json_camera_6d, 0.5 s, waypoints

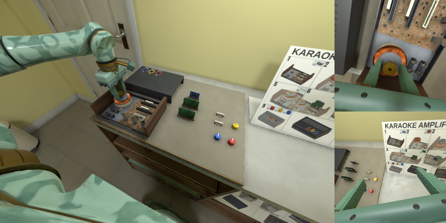R 401 -55 159, 5 -7 100, 100 6 -4, 110. L -210 -80 510, 0 65 76, -32 72 -62, 38. Base. Head 24 49. Camera 1264, 0 -65 -76
{"right": {"position": [0.401, -0.055, 0.159], "rotation": [0.052, -0.996, -0.070, 0.998, 0.055, -0.041], "gripper": 0.110}, "left": {"position": [-0.210, -0.080, 0.510], "rotation": [0.946, 0.244, -0.213, -0.324, 0.715, -0.619], "gripper": 0.038}, "base": [0.000, 0.000, 0.000], "head": [0.420, 0.862]}

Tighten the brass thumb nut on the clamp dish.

{"right": {"position": [0.401, -0.054, 0.159], "rotation": [0.051, -0.996, -0.069, 0.998, 0.054, -0.039], "gripper": 0.110}, "left": {"position": [-0.210, -0.081, 0.510], "rotation": [0.740, -0.512, 0.437, 0.673, 0.557, -0.486], "gripper": 0.038}, "base": [0.000, 0.000, 0.000], "head": [0.420, 0.861]}
